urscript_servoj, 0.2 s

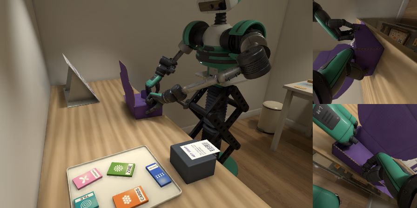R joints 29 31 -49 123 15 -95 55, 407 -69 60, -10 0 -99, 99 2 -10, 0, tips 15 41 123, 20 54 125, 5 53 124, -12 51 121, -28 52 109. L joints 84 49 -115 104 11 -1 9, 503 49 40, 69 -20 -70, 19 98 -10, 3, tips 14 -38 123, 22 -56 124, 6 -56 124, -10 -43 56, -22 -42 51. Torso joints 294. Base. Camera 857 893 475, -40 -83 -39, -90 43 1
servoj([0.5050, 0.5418, -0.8467, 2.1552, 0.2661, -1.6508, 0.9537]) # right
rq_move(255) # right
set_thumb([0.015, 0.041, 0.123]) # right
set_index([0.020, 0.054, 0.125]) # right
set_middle([0.005, 0.053, 0.124]) # right
set_ring([-0.012, 0.051, 0.121]) # right
set_little([-0.028, 0.052, 0.109]) # right
servoj([1.4620, 0.8494, -1.9996, 1.8124, 0.1846, -0.0188, 0.1584]) # left
rq_move(246) # left
set_thumb([0.014, -0.038, 0.123]) # left
set_index([0.022, -0.056, 0.124]) # left
set_middle([0.006, -0.056, 0.124]) # left
set_ring([-0.010, -0.043, 0.056]) # left
set_little([-0.022, -0.042, 0.051]) # left
set_torso([0.294])
set_base([0.000, 0.000, 0.0000])

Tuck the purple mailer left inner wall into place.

servoj([0.5034, 0.5399, -0.8495, 2.1436, 0.2668, -1.6430, 0.9523]) # right
set_thumb([0.019, 0.077, 0.103]) # right
set_index([0.019, 0.028, 0.111]) # right
set_middle([0.005, 0.047, 0.121]) # right
set_ring([-0.012, 0.048, 0.120]) # right
servoj([1.4341, 0.8447, -1.9826, 1.7945, 0.1777, -0.0110, 0.1525]) # left
rq_move(244) # left
set_thumb([0.014, -0.037, 0.123]) # left
set_index([0.022, -0.058, 0.124]) # left
set_middle([0.005, -0.057, 0.124]) # left
set_base([0.000, 0.000, 0.0001])
